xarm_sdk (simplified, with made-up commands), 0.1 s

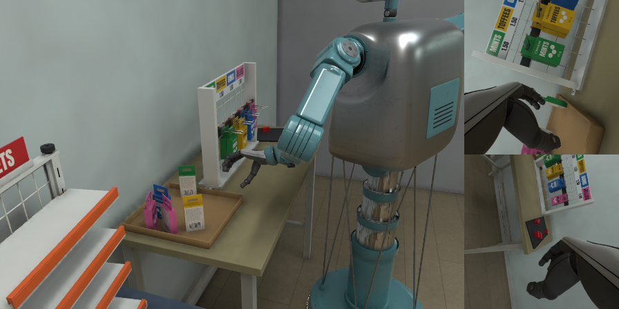R 358 -438 152, 44 -28 -85, 59 80 4, 24, tips 15 20 124, 15 74 126, 6 43 74. L 287 430 108, 30 57 -77, -89 -12 -44, 66, tips 15 -6 125, 24 -87 126, 6 -88 125. Base. Camera -626 1159 703, 72 -57 -40, -63 -78 -4
right.set_servo_cartesian([357.9, -438.2, 152.1, 177.5, 31.3, 142.2])
right.set_gripper_position(215)
right.move_thumb(15.2, 19.5, 124.5)
right.move_index(15.1, 74.1, 125.7)
right.move_middle(6.1, 43.4, 74.2)
left.set_servo_cartesian([287.0, 430.1, 107.8, -150.4, 28.3, -67.5])
left.set_gripper_position(589)
left.move_thumb(15.0, -6.1, 124.6)
left.move_index(23.9, -87.5, 125.6)
left.move_middle(6.3, -87.6, 125.5)
base.move(0.0, 0.0, 0.0)

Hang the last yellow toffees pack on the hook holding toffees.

right.set_servo_cartesian([357.9, -438.3, 151.8, 177.5, 31.3, 142.2])
right.move_thumb(15.7, 19.1, 124.4)
right.move_index(15.1, 74.2, 125.6)
right.move_middle(6.0, 43.3, 74.2)
left.set_servo_cartesian([273.5, 474.6, 121.1, -151.5, 28.2, -58.0])
left.set_gripper_position(593)
left.move_thumb(15.2, -5.7, 124.6)
left.move_middle(6.3, -87.1, 125.5)
